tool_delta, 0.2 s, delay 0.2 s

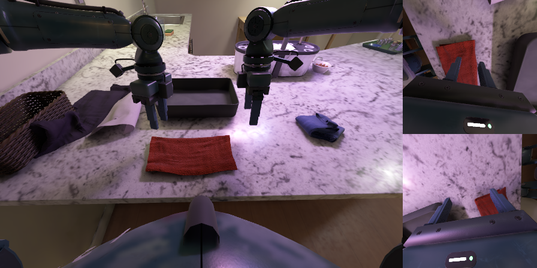R 144 278 360, 6 98 -19, -9 -18 -98, 89. L -121 288 335, -2 98 -17, 33 17 93, 40. Base. Head 0 46. Camera 1286, 0 72 70, 100 0 0

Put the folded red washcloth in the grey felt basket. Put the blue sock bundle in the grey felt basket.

R615476501506508518521 L455497517493505568500 B500500500
